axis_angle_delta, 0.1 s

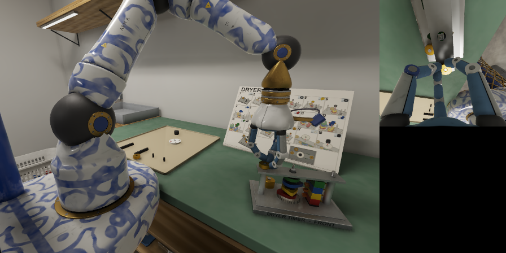R 341 -301 110, 1 -1 -100, -96 30 -1, 11, tips 0 -11 143, 17 3 145, -9 -8 139. Base. Camera -96 -367 320, 79 55 -29, 57 -82 0

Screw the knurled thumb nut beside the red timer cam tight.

position: -0.5 0.2 -0.1; rotation: 0.17 0.12 -0.98 2.6; gripper: 1.9; thumb: 0.0 2.1 -1.4; index: -3.6 -1.1 -2.6; middle: 2.6 -0.1 -1.6
base: 0.0 0.0 0.0
